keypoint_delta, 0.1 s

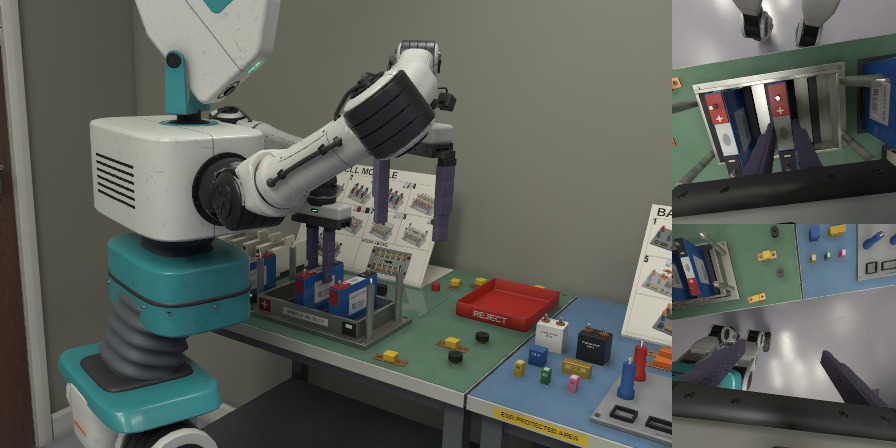R 126 271 1105, 0 100 0, 61 0 -79, 128. L -23 483 1475, 0 100 0, -82 0 58, 27. Base. Camera 1399, 1 24 97, 100 -3 0

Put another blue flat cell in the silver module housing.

R500499500 L500506500488500509512500491 B500500500
